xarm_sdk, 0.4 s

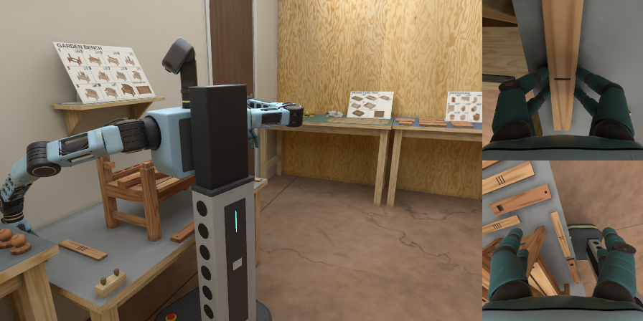R 218 -469 291, 0 0 -100, -100 0 0, 112, tips 19 -66 131, 19 66 131, -19 66 131, -19 -66 131. L 473 530 15, 0 0 -100, 26 -97 0, 36, tips 18 25 131, 19 -26 131, -19 -26 131, -19 26 131. Base. Camera -862 693 648, 67 -70 -27, -73 -69 -3
right.set_servo_cartesian([217.9, -469.1, 291.3, 180.0, -0.1, -90.0])
right.set_gripper_position(850)
right.move_thumb(18.6, -65.9, 131.1)
right.move_index(18.6, 65.7, 131.2)
right.move_middle(-18.6, 65.8, 131.2)
right.move_ring(-18.6, -65.8, 131.2)
left.set_servo_cartesian([472.5, 530.3, 14.8, 180.0, -0.2, 15.2])
left.set_gripper_position(270)
left.move_thumb(18.3, 25.4, 131.0)
left.move_index(18.6, -26.4, 131.1)
left.move_middle(-18.6, -26.3, 131.1)
left.move_ring(-18.6, 25.7, 131.2)
base.move(0.0, 0.0, 0.0)

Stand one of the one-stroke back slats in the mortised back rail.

right.set_servo_cartesian([218.1, -468.6, 291.6, 180.0, 0.0, -90.0])
right.move_thumb(18.6, -65.8, 131.2)
right.move_middle(-18.6, 65.7, 131.2)
right.move_ring(-18.6, -65.7, 131.2)
left.set_servo_cartesian([471.8, 530.0, 38.6, 180.0, -0.1, 15.2])
left.set_gripper_position(144)
left.move_thumb(18.3, 3.8, 123.2)
left.move_index(18.6, 5.9, 117.3)
left.move_middle(-18.6, 5.1, 118.3)
left.move_ring(-18.6, -6.0, 117.3)
base.move(0.0, 0.1, 0.0)
